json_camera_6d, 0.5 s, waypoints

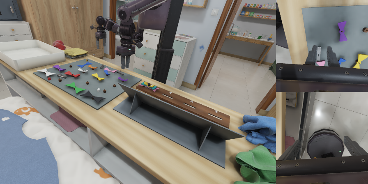R -333 -414 1193, -12 84 53, 23 -50 84, 110. L -78 -155 796, -11 84 53, -62 36 -70, 25. Base. Camera 1157, 12 -84 -53
{"right": {"position": [-0.333, -0.414, 1.193], "rotation": [-0.966, -0.219, 0.136, 0.231, -0.496, 0.837], "gripper": 0.110}, "left": {"position": [-0.078, -0.155, 0.796], "rotation": [0.775, 0.408, -0.482, -0.621, 0.355, -0.699], "gripper": 0.025}, "base": [0.000, 0.000, 0.000]}

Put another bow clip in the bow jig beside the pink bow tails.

{"right": {"position": [-0.333, -0.414, 1.194], "rotation": [-0.966, -0.219, 0.137, 0.231, -0.496, 0.837], "gripper": 0.110}, "left": {"position": [-0.109, -0.177, 0.823], "rotation": [0.768, 0.412, -0.490, -0.630, 0.350, -0.693], "gripper": 0.025}, "base": [0.000, 0.000, 0.000]}
